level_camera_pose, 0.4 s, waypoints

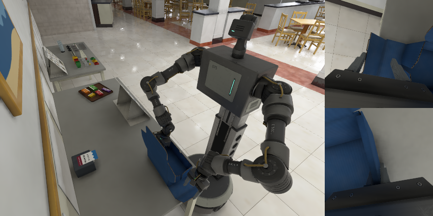R 3 967 767, -24 96 -14, -51 0 86, 9. L 174 918 456, -32 94 -14, -52 -5 85, 71. Base. Camera 1764, 2 62 79, 100 -3 0
R501742442476596486449500586009 L544730364468594486448495585071 B500500500

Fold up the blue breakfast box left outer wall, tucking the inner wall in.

R501744442471594482448500586007 L542726366468594488448493585070
